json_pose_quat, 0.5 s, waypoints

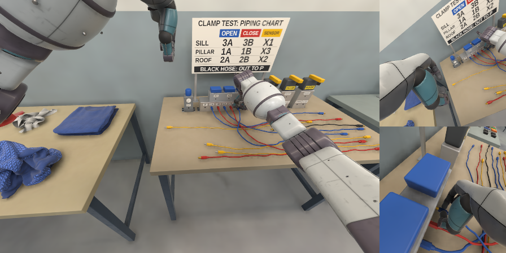R 985 -395 32, 25 28 -93, 1 -96 -28, 0, tips 24 42 133, 27 70 136, 8 56 78. L 655 22 429, 0 0 -100, -100 0 0, 13, tips 24 -34 133, 26 -81 135, 8 -55 93. Base. Head -4 40. Camera 227 -6 530, 76 -5 -64, -7 -100 0
{"right": {"position": [0.985, -0.395, 0.032], "rotation": [0.142, -0.982, 0.012, -0.123], "gripper": 0.000, "thumb": [0.024, 0.042, 0.133], "index": [0.027, 0.070, 0.136], "middle": [0.008, 0.056, 0.078]}, "left": {"position": [0.655, 0.022, 0.429], "rotation": [0.000, -0.707, 0.707, 0.000], "gripper": 0.013, "thumb": [0.024, -0.034, 0.133], "index": [0.026, -0.081, 0.135], "middle": [0.008, -0.055, 0.093]}, "base": [0.000, 0.000, 0.000], "head": [-0.070, 0.699]}

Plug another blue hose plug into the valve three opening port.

{"right": {"position": [0.997, -0.394, 0.032], "rotation": [0.142, -0.982, 0.011, -0.124], "thumb": [0.027, 0.063, 0.122], "index": [0.031, 0.051, 0.124], "middle": [0.008, 0.056, 0.079]}, "left": {"thumb": [0.024, -0.034, 0.134]}}
